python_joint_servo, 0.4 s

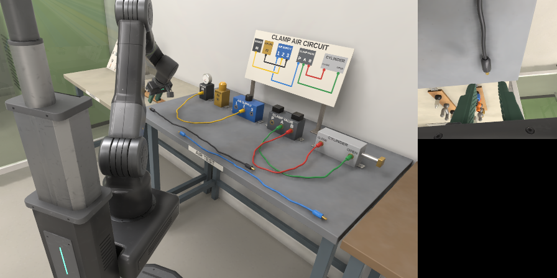R joints -19 40 77 35 43 -65, 630 227 68, 26 49 -83, -88 47 0, 29. Torso joints 400. Base. Camera -554 -466 603, 83 28 -48, 34 -94 4
arm.servo_j([-0.327, 0.696, 1.338, 0.602, 0.743, -1.129])
arm.gripper.move(0.029)
torso.move(0.400)
base.move(0.000, 0.000, 0.000)

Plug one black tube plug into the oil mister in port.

arm.servo_j([-0.326, 0.742, 1.334, 0.644, 0.715, -1.186])
